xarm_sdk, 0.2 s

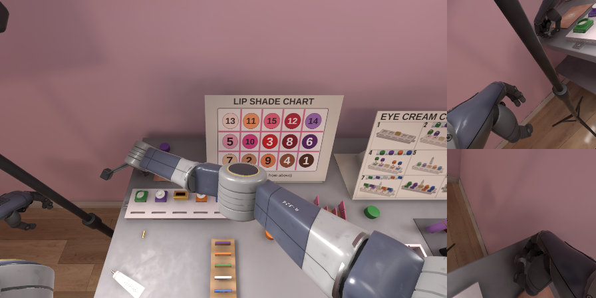R 510 298 4, 0 0 -100, 82 57 0, 2, tips 18 34 107, 18 58 108, 6 43 74, -10 40 66, -21 39 60. L 324 559 43, 0 0 -100, -98 20 0, 45, tips 15 -17 124, 24 -77 126, 6 -77 125, -10 -41 66, -21 -39 59. Base. Head 0 53. Camera 107 3 662, 60 0 -80, 0 -100 0
right.set_servo_cartesian([509.8, 298.4, 3.7, 180.0, -0.2, 124.8])
right.set_gripper_position(15)
right.move_thumb(17.6, 34.3, 106.8)
right.move_index(18.3, 58.3, 108.1)
right.move_middle(6.4, 43.5, 74.1)
right.move_ring(-9.8, 40.0, 65.7)
right.move_little(-21.3, 39.3, 59.7)
left.set_servo_cartesian([323.5, 558.8, 43.2, -179.8, 0.0, -101.6])
left.set_gripper_position(401)
left.move_thumb(14.9, -16.6, 124.5)
left.move_index(23.6, -77.2, 125.6)
left.move_middle(6.5, -76.6, 125.2)
left.move_ring(-9.7, -40.5, 65.7)
left.move_little(-21.5, -38.7, 59.4)
base.move(0.0, 0.0, 0.0)
head.move(0.1, 52.7)

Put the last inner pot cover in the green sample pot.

right.set_servo_cartesian([509.6, 297.9, 3.0, 180.0, -0.1, 124.8])
right.set_gripper_position(0)
right.move_thumb(17.6, 37.6, 104.7)
right.move_index(18.3, 55.4, 105.9)
right.move_middle(6.4, 43.5, 71.1)
right.move_ring(-9.8, 40.0, 62.7)
right.move_little(-21.3, 39.4, 56.6)
left.set_servo_cartesian([323.7, 558.7, 43.1, -179.9, 0.0, -101.6])
left.set_gripper_position(404)
left.move_thumb(15.0, -16.9, 124.5)
left.move_middle(6.5, -75.8, 125.2)
left.move_little(-21.1, -39.2, 59.1)
base.move(0.2, 0.0, 0.0)
